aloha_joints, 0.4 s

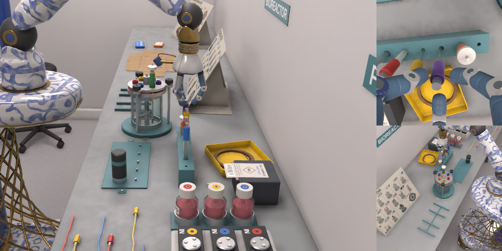R joints 3 42 -6 78 4 60 -72, 603 -70 201, -1 0 -100, 48 88 -1, 30, tips 0 -23 146, 19 11 147, -20 11 147. Torso joints 579. Base. Camera 705 -1297 668, -7 91 -41, 100 9 3
[0.060, 0.735, -0.104, 1.370, 0.075, 1.049, -1.250, 0.21, 0.000, -0.023, 0.146, 0.019, 0.011, 0.147, -0.020, 0.011, 0.147, 0.579, 0.000, 0.000, 0.000]

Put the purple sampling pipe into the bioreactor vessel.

[0.059, 0.754, -0.100, 1.396, 0.072, 0.997, -1.251, 0.21, 0.000, -0.023, 0.146, 0.020, 0.012, 0.147, -0.020, 0.012, 0.147, 0.579, 0.000, 0.000, 0.000]
